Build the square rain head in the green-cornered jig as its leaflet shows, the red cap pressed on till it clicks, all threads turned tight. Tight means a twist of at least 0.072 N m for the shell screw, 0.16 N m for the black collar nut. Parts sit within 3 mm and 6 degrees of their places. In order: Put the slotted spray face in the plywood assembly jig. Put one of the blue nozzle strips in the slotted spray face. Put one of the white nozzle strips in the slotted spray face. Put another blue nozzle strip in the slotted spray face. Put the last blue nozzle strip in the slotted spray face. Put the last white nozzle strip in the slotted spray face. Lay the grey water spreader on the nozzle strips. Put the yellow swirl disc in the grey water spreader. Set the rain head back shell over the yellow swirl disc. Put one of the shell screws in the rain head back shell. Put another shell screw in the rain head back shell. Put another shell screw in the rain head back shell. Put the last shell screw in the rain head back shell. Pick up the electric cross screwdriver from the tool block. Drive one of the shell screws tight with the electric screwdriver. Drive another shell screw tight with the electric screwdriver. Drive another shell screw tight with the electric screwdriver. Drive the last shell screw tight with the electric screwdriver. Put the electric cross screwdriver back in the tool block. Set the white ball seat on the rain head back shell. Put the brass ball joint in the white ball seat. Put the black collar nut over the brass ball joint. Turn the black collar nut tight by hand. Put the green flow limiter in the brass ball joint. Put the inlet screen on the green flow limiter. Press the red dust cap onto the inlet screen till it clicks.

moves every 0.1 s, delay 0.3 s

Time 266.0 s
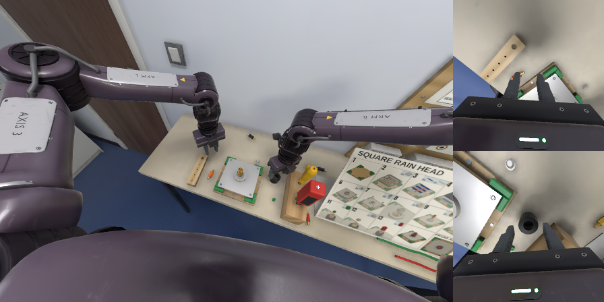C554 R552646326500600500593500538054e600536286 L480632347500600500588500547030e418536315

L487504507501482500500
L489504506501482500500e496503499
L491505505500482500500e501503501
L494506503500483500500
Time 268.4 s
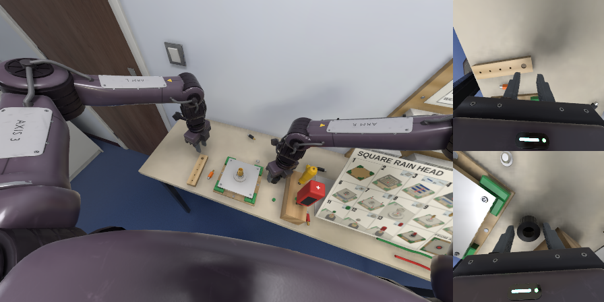C554 R552655326500600500593500538054e599541288 L470636354500600500551500586030e414540314

hold
R500499499500500500494
hold
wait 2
R500499499500500500494
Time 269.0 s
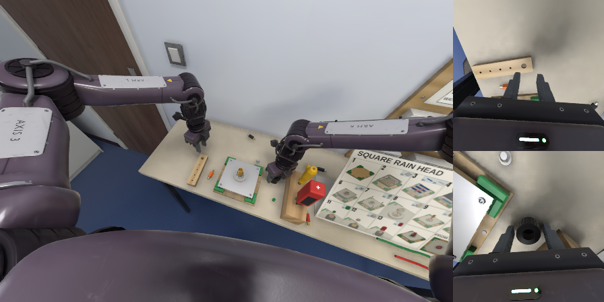C554 R553656326500600500593500538054e599542288 L470636354500600500551500586030e414540314

hold
R500499499500500500494
hold
R500498498500499500494
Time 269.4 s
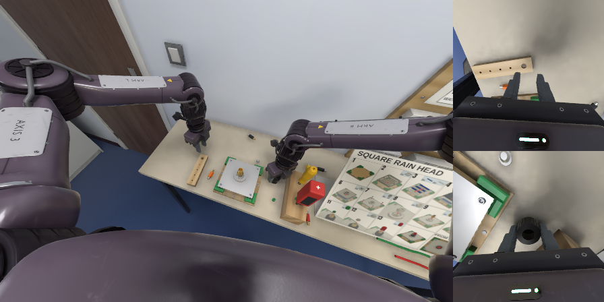C554 R553656326500600500593500538042e599542288 L470636354500600500551500586030e414540314

R499490498500498500500
R497480496500497500500
R487475489500495500500
R476475480500494500500
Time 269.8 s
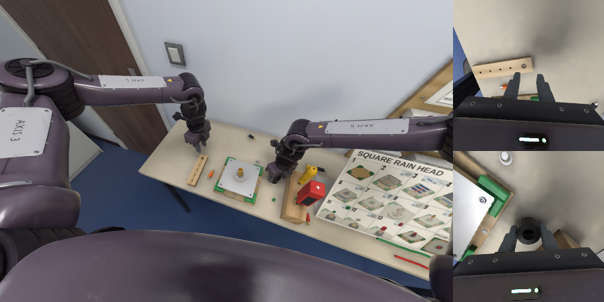C554 R552654325500600500592500539041e599541288 L470636354500600500551500586030e414540314

R467474476500494500500
R462473477500494500500
R460473485500494500500
R459472496499493500500
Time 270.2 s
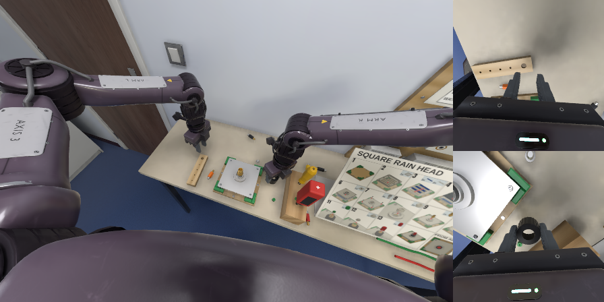C554 R543643319500600500589500546041e598535288 L470636354500600500551500586030e414540314

R462474507499493500500
R467477515500494500500
R471481518500494500500
R475486517500493500500
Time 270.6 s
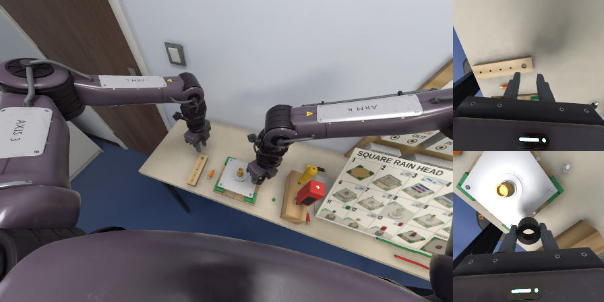C554 R526632317500600500583500555041e588530293 L470636354500600500551500586030e414540314

R482494513501493500500
R488503509501494501500
R495509503500495501500
R500512500500497500500
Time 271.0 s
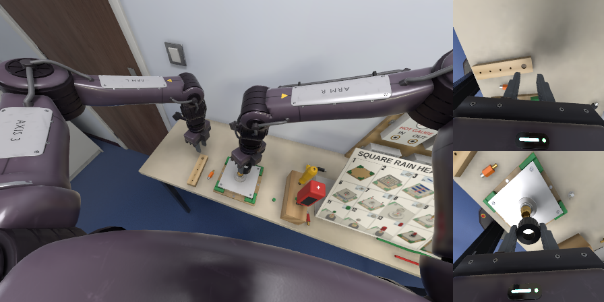C554 R515626324501600500578500563041e577527296 L470636354500600500551500586030e414540314

R501508499
hold
hold
hold
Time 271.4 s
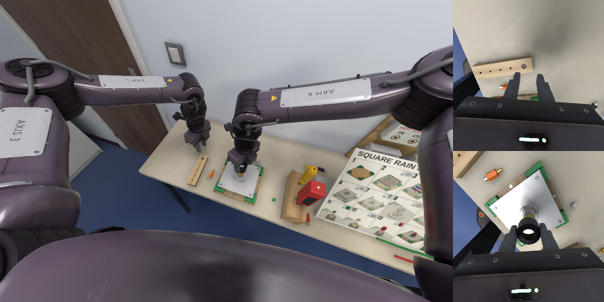C554 R513630325500600500574500567041e574529298 L470636354500600500551500586030e414540314

hold
hold
R502499499
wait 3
R501501498
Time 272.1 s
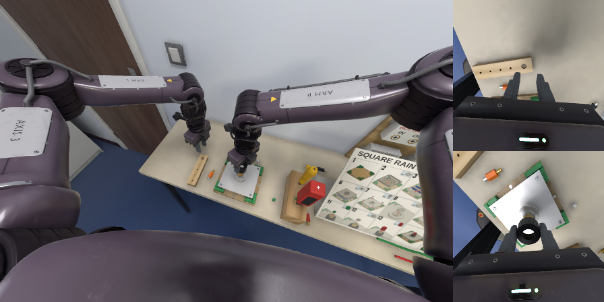C554 R513630325500600500574500567041e575529298 L470636354500600500551500586030e414540314

R501502498
R501502499e498499500
R501503499
R501506499
R500509499
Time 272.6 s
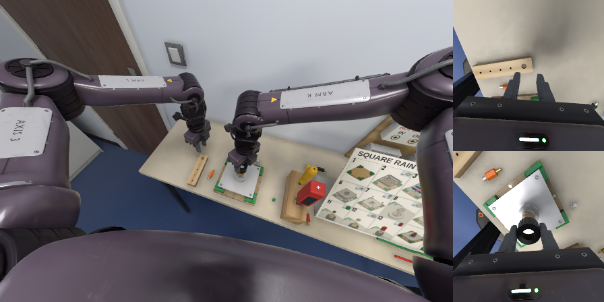C554 R513631325500600500574500567041e575529298 L470636354500600500551500586030e414540314

R500511499
R501512498
R501513498501499501500
R501513498
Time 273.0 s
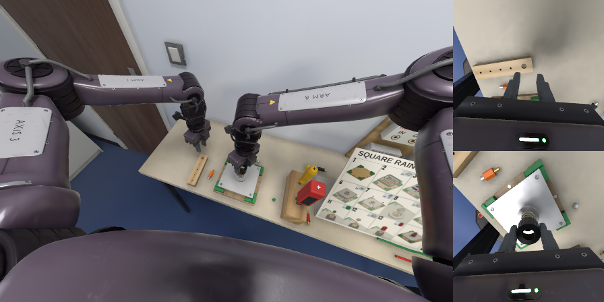C554 R513634326500600500574500567041e574531298 L470636354500600500551500586030e414540314

R501512498500500500500
R501510499
R500508499
R501506499
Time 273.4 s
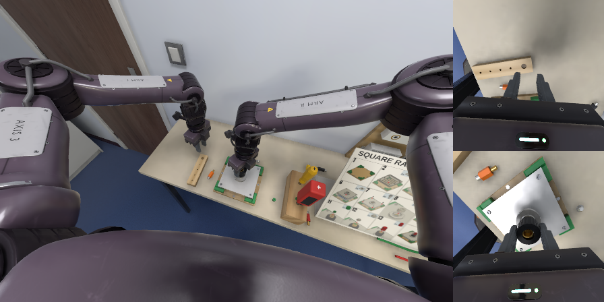C554 R514640325500600500574500567041e573535299 L470636354500600500551500586030e414540314

R501503499
hold
hold
R501502498500521500500
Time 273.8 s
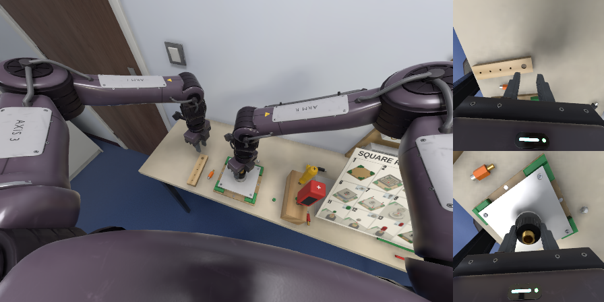C554 R513643325500600500574500567041e573536300 L470636354500600500551500586030e414540314

R501502498500543500500
R501502498500550500500
R501502498500551500500e504516501
R501502498500551500500
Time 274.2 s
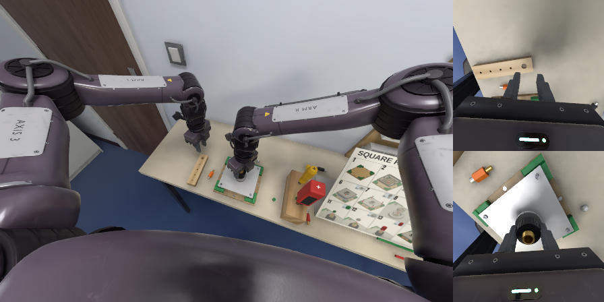C554 R513643326500600500587500550041e574539300 L470636354500600500551500586030e414540314

R501502498500551500500
R501502498500551500500e501508500
R501502498500551500500e500502500
R501502498500551500500e500505500
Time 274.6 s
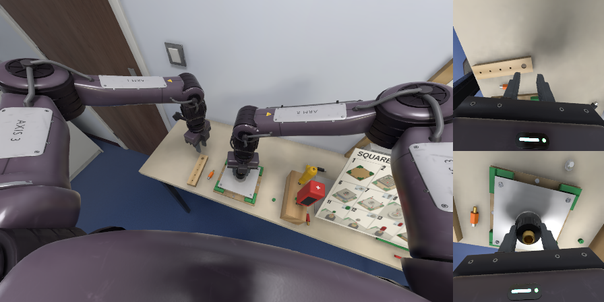C554 R513643325500600500597500476041e576546300 L470637354500600500551500586030e414541314

R501502499500552500500e500502501
R501502499500552500500e499500501
R501502499500551500500e499498500
R501502499500550500500e501502500
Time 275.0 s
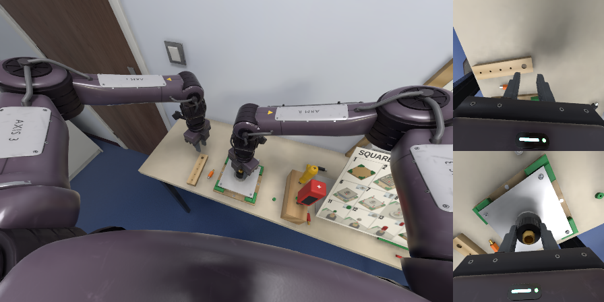C554 R514643325500600500553500415041e577545300 L470635354500600500551500586030e414539314

R501502499500551500500e500500500
R501502499500551500500
R501502499500551500500e499502501
R501501499500551500500
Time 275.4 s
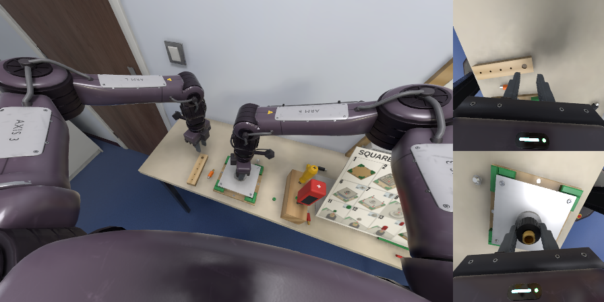C554 R514643326500600500479500402041e577544300 L470635354500600500551500586030e414540314

R501501499500551500500e501508500 Le503499501
R501501499500550500500e500503500
R501501499500547500500e498501500
R501501499500529500500
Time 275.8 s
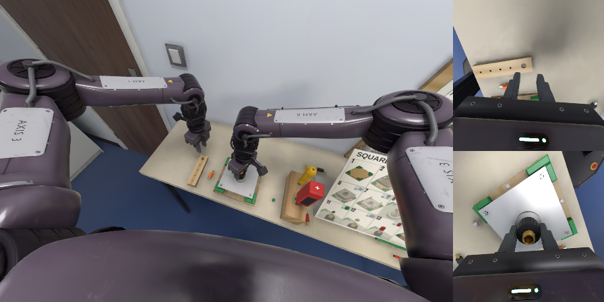C554 R513645326500600500417500445041e577548300 L470637354500600500551500586030e414541314

R501501499500510500500
hold
hold
R501501499500500500511
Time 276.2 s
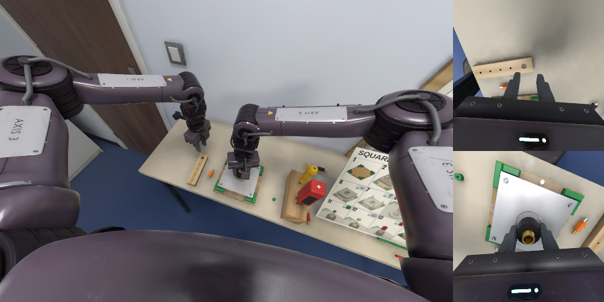C554 R513642326500600500400500496041e577547300 L470635354500600500551500586030e414539314

hold
hold
hold
hold
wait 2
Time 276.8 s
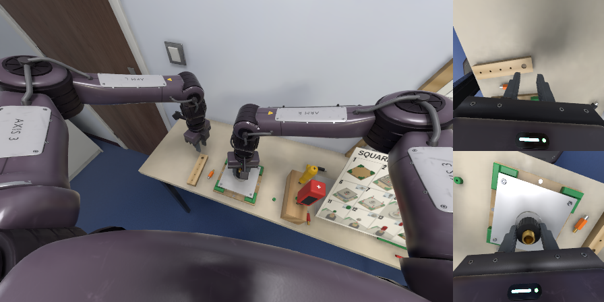C554 R514643325500600500400500497051e577547300 L470635354500600500551500586030e414539314

R500498498 L500499498
R500498499500496500500
R500498499500477500500
R500499499500457500500e496488501
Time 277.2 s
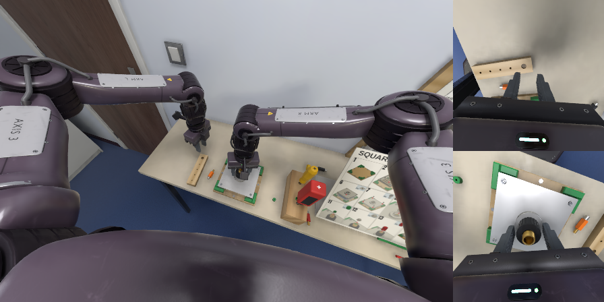C554 R513643325500600500400500497052e577547300 L470635354500600500551500586030e414539314

R500499499500448500500
R501499499500446500500
R501500498500446500500e494485500
R501499499500446500500
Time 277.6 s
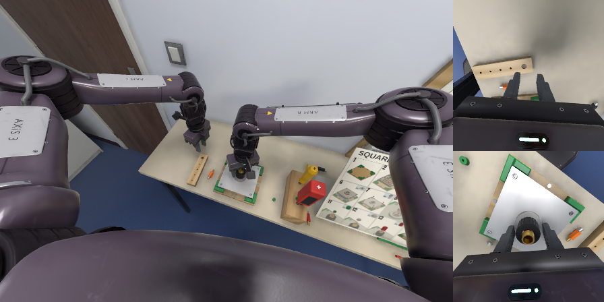C554 R513643325500600500411500454052e575543300 L470636354500600500551500586030e414539314

R501499499500446500500
R501499499500446501500e491484499
R500499499500446501500
R500499499501446500500
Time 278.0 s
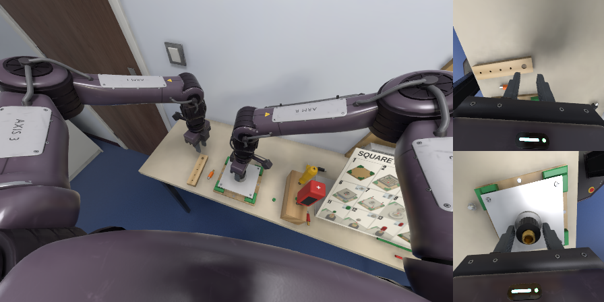C554 R513643325500600500473500404052e572537300 L470636354500600500551500586030e414540314

R501499498501446500500e489484498
R501499499500446500500
R501499499500446500500
R501499499500446500500e494494499
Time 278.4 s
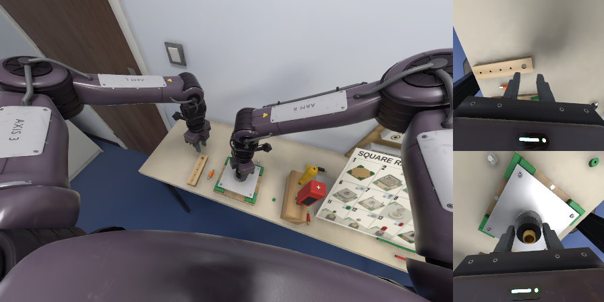C554 R513643325500600500553500415052e568529299 L470636354500600500551500586030e414539314

R501499499500446500500e499499500
R501500499500446501500e498502501
R501500499500446500500e499502501
R500499499501446500500e499502501
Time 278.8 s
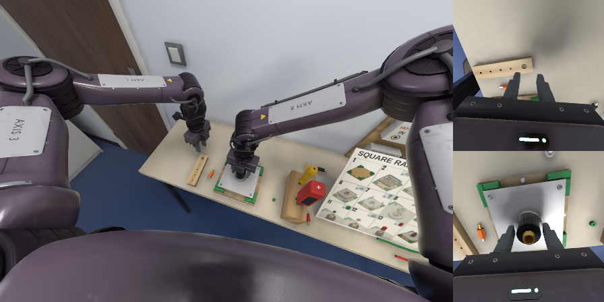C554 R513643325500600500598500481052e565525298 L470636354500600500551500586030e414540314

R500499498500446500500e500500500
R501499498500446500500e500501500
R501500499500446500500e500503501
R501500499500447500500e499501501
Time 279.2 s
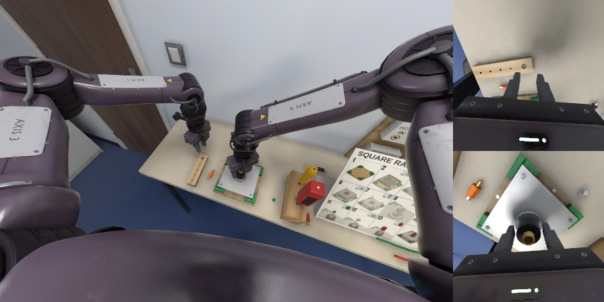C554 R513643325500600500581500559052e565525298 L470636354500600500551500586030e414540314

R501500499500447500500e499502501
R501499499500446500500e499501500
R500499499500446500500e499500500
R500499499500446500500e499502501
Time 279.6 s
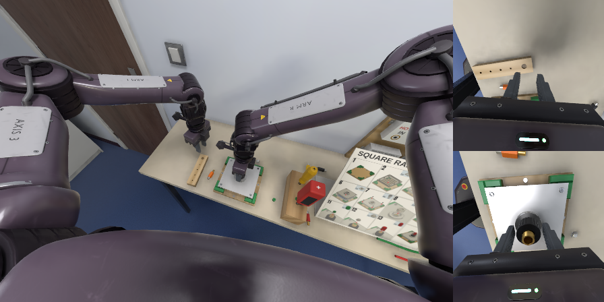C554 R513643325500600500512500599052e565526298 L470636354500600500551500586030e414540314

R501500498500446500500
R501500498500450500500
R501499499500468500500
hold
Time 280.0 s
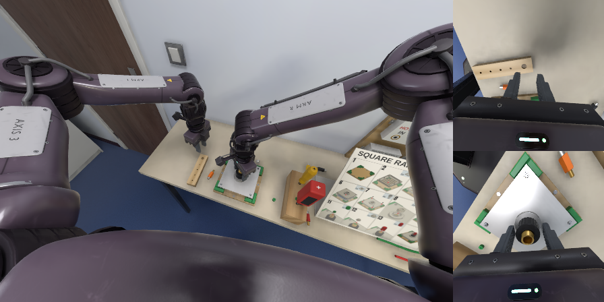C554 R513643325500600500435500576052e564524298 L470636354500600500551500586030e414540314

R501499499
hold
R501499499500500500494
hold
